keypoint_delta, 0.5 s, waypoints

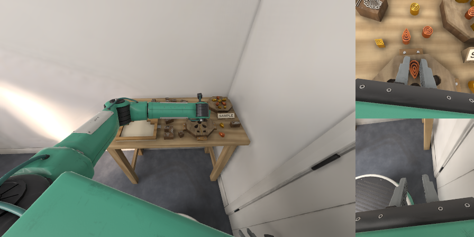R 313 790 32, -7 76 64, 99 -2 13, 30. L 137 564 590, 11 75 65, 98 1 -19, 20. Base. Head 18 45. Camera 1417, 0 71 70, 100 0 0

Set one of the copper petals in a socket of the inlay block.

R500500500500500500500500500 L500501500513500497488500502 B500500500 E499499
